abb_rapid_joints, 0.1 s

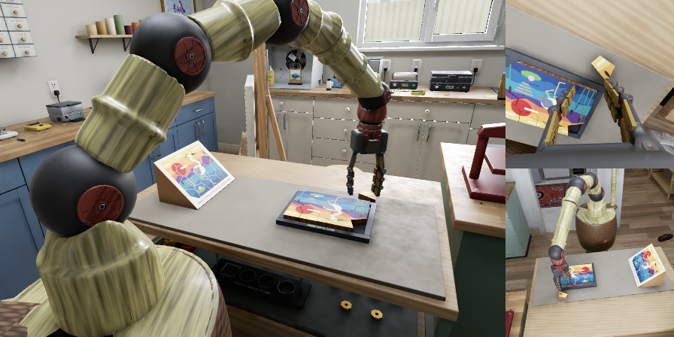R joints 42 42 22 59 0 57 131, 576 -500 926, -1 1 -100, 11 -99 -1, 63. Torso joints 244. Base. Camera -326 -277 1359, 92 11 -38, 11 -99 -3
MoveAbsJ [42.5,42.2,21.8,59.4,-0.1,56.9,131.4], vmax, fine, tool0;
g_MoveTo 63.1;
Set_torso [244.2];
Set_base [0.0,0.0,0.0];

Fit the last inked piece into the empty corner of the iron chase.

MoveAbsJ [41.7,48.9,18.2,52.0,-0.3,60.4,148.7], vmax, fine, tool0;
Set_base [0.0,-0.2,0.0];
